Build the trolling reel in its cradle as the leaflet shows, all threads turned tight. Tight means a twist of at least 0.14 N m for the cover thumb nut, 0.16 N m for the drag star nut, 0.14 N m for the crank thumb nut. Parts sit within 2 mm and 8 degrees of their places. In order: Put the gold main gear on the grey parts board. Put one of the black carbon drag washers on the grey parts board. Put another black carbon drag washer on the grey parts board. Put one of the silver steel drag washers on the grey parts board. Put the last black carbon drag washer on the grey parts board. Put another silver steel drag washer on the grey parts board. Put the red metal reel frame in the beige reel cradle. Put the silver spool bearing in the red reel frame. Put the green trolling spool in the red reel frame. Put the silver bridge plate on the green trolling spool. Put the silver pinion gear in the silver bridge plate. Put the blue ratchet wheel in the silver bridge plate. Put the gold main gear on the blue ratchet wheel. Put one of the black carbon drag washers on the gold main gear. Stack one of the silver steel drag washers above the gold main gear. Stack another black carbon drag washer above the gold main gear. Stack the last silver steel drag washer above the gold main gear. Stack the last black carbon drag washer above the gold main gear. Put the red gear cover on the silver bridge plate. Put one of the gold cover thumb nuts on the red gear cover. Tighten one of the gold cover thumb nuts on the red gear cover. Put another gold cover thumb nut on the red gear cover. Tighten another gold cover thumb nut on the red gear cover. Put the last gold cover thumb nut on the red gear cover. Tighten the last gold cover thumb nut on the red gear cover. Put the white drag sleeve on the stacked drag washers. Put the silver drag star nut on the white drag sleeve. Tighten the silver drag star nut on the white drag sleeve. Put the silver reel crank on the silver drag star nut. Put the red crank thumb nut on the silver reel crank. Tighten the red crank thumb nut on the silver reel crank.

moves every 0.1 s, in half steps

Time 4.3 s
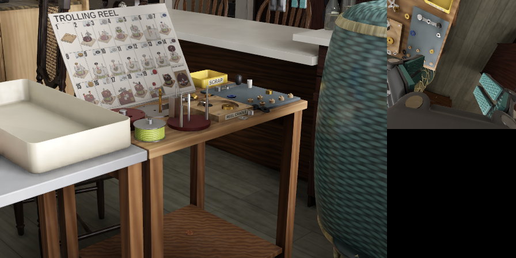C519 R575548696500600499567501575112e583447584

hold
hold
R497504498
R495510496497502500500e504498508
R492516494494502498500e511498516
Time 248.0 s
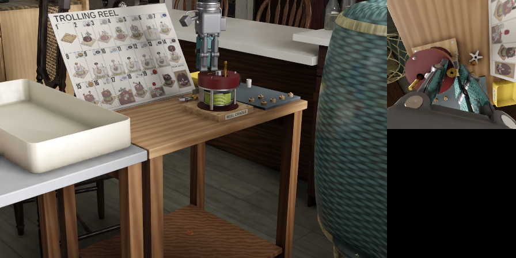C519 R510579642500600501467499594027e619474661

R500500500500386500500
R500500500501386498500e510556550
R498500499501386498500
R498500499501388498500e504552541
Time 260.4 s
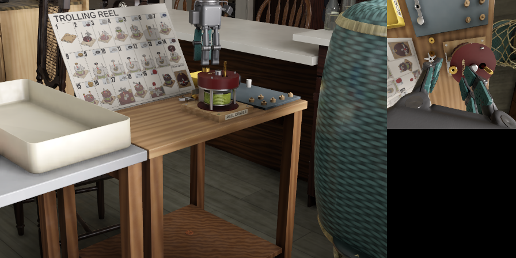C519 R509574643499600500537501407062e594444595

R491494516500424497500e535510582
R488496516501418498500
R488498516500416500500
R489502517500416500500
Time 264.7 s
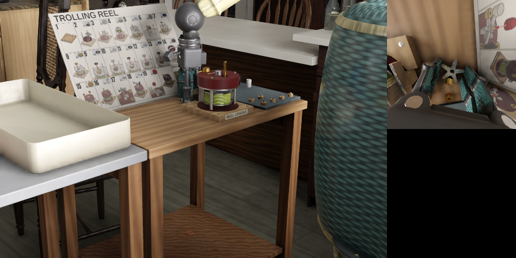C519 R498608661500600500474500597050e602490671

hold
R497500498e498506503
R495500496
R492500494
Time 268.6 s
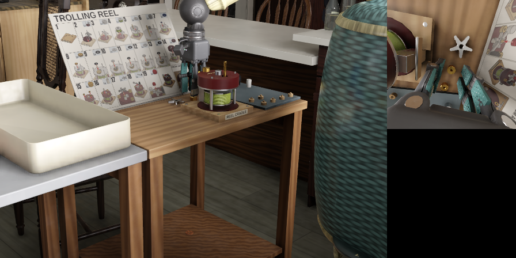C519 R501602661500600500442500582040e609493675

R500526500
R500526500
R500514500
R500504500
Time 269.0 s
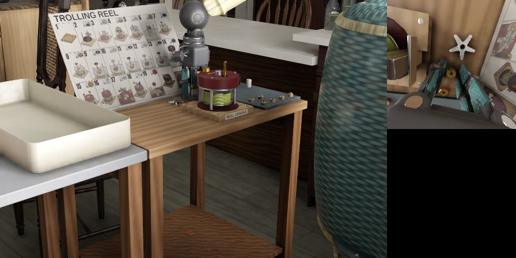C519 R501607661500600500442500582031e608494675

hold
R498500499500500500478
hold
hold
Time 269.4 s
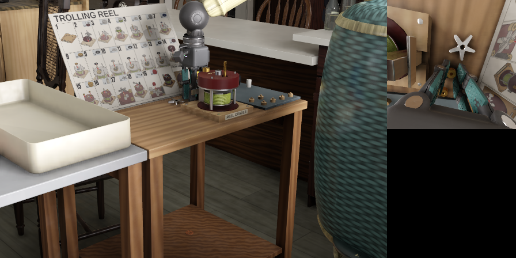C519 R501607661500600500442500582016e608494675

R500500500
hold
hold
R500490500
R500476500e510496500
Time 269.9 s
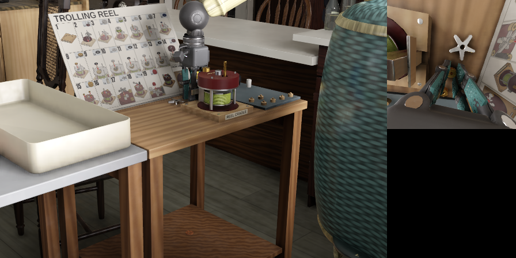C519 R501606661500600500442500582016e608494675

R500452497500498500500e517490498
R502432494500494500500e522480491
R505408484500484500500e531470486
R508392473500470500500e534470485
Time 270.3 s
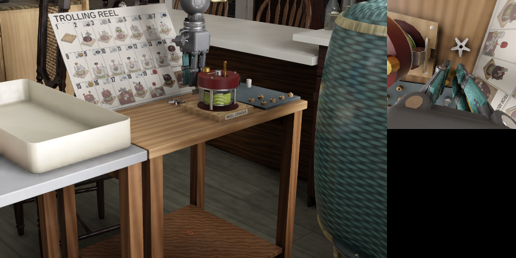C519 R501592660500600500438500578016e613490674

R514392455501452498500e536476489
R519404442501436498500
R521428433500424497500
R522450429500418497500
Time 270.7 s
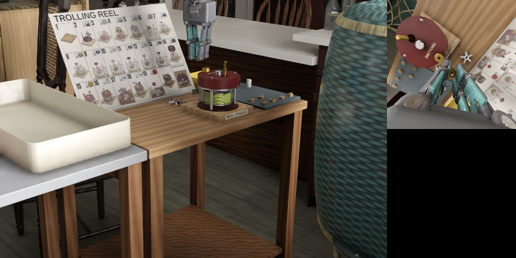C519 R505572648500600501410499544016e620486672

R522474429498418499500e510512510
R523488427498418499500e503520515
R523504427498418499500e495522516
R522518429500420497500e491522516
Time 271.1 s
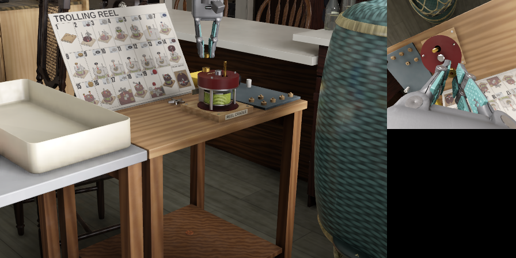C519 R510568633500600500401500485016e621488674

R519528439500430500500e486524515
R516534449498442499500e486524515
R511532466498460499500
R506528479498476499500
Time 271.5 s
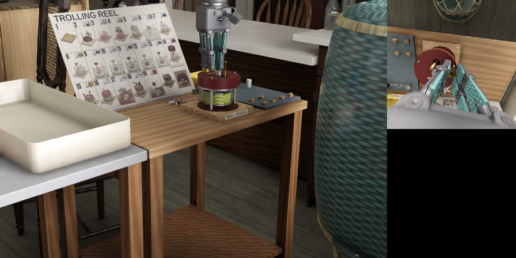C519 R513575622500600500417500444016e618493676

R503514490500488500500
hold
hold
hold
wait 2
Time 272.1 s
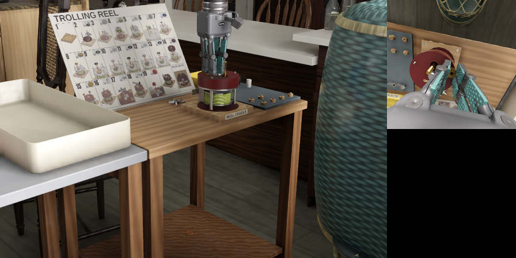C519 R514577621500600500420500440016e617493677

hold
R498502499
hold
R497504500
R497508500
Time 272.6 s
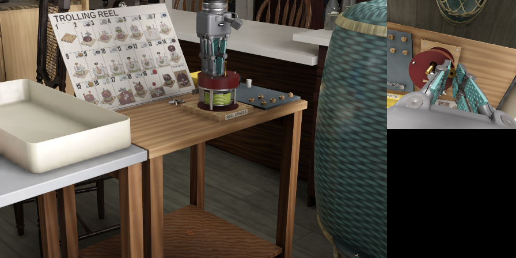C519 R513577621500600500420500440016e617494677

R500510500
R501510498
R501510498
R500500500
hold
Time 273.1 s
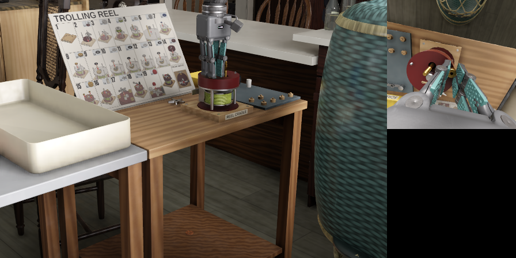C519 R514579621500600500420500440016e616494677

hold
hold
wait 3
R500502500500506500500
R500502500499534502500
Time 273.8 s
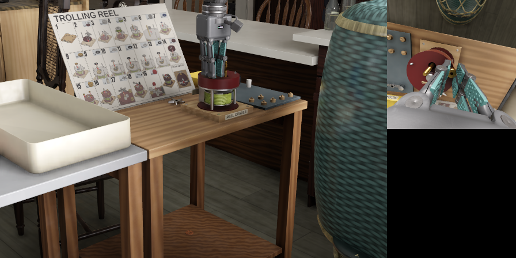C519 R514579621500600500419500442016e617494677

R500502500499566502500
R500502500500590500500e502462474
R500502500500606500500
R500502500500614500500e503450460
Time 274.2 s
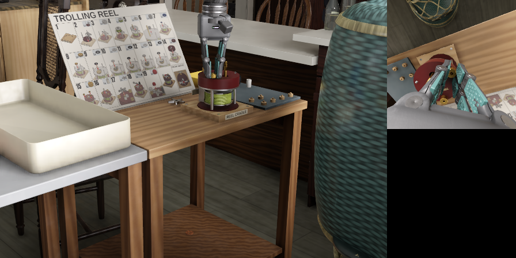C519 R514579621500600500400500499016e617486671

R500502500500614500500
R502502501500614500500e500444450
R503502500500614500500
R503502500500614500500e496440439
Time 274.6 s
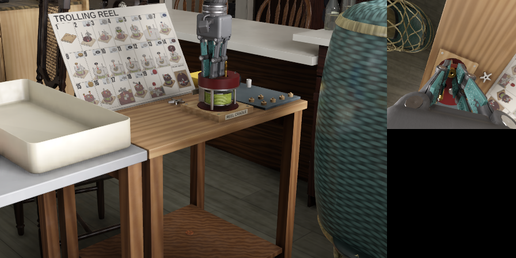C519 R514579621500600500433500574016e617474661

R501502498500614500500
R501502498500614500500e489440426
R501502498500614500500
R501502498500616500500e484442412
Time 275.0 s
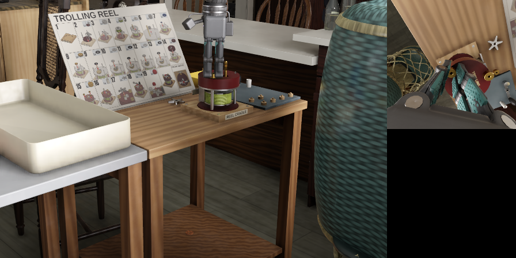C519 R514579621500600500511500599016e616461645

R500502500500614500500
R500502500500614500500
R500502500500614500500e472450395
R500502500500614500500
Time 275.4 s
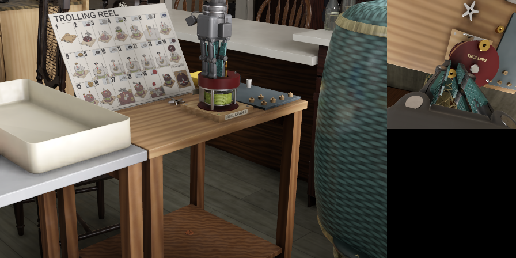C519 R514579621500600500582501558016e611450625

R500502500500614500500e467462392
R500502500500614500500
R500502500501612498500e461476390
R499500502501600498500
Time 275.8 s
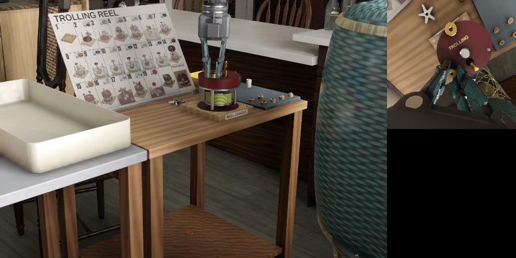C519 R514579621500600499598500478016e604443603

R499500502500582500500
R499500502502548501500
hold
hold
